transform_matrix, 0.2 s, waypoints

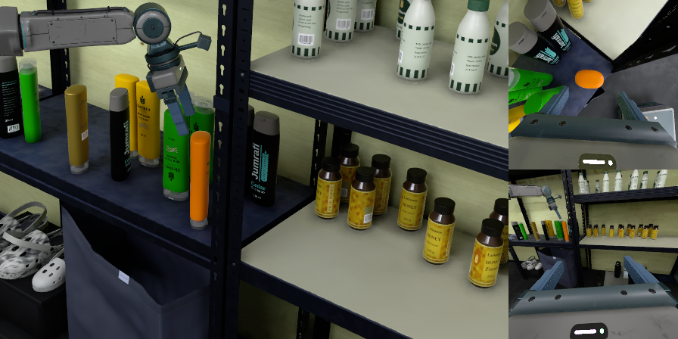R 410 -342 208, 53 84 -7, 85 -53 5, 110. L 561 478 250, 32 -6 -94, -20 -98 0, 89. Camera 433 -1101 945, 15 88 -45, 99 -15 5
right matrix: -0.002 0.845 0.534 0.410 0.085 -0.532 0.842 -0.342 0.996 0.047 -0.071 0.208; gripper: 0.110
left matrix: 0.924 -0.203 0.323 0.561 -0.193 -0.979 -0.064 0.478 0.329 -0.003 -0.944 0.250; gripper: 0.089

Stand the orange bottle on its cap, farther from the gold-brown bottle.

right matrix: -0.003 0.845 0.535 0.410 0.085 -0.533 0.842 -0.342 0.996 0.048 -0.070 0.208
left matrix: 0.925 -0.205 0.321 0.515 -0.193 -0.979 -0.068 0.449 0.328 0.001 -0.945 0.277
